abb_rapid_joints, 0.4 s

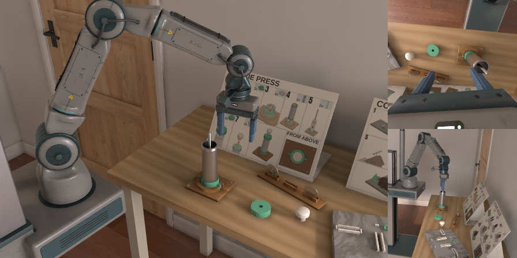R joints 29 23 -17 96 7 63 -64, 438 -333 239, -1 0 -100, -28 96 1, 82. Torso joints 556. Base. Camera -410 -952 887, 63 58 -52, 67 -74 -3
MoveAbsJ [28.5,23.0,-16.6,95.7,6.9,63.0,-63.5], vmax, fine, tool0;
g_MoveTo 82.3;
Set_torso [555.7];
Set_base [0.0,0.0,0.0];

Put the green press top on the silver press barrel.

MoveAbsJ [37.7,34.6,-13.4,89.0,8.6,57.9,-81.2], vmax, fine, tool0;
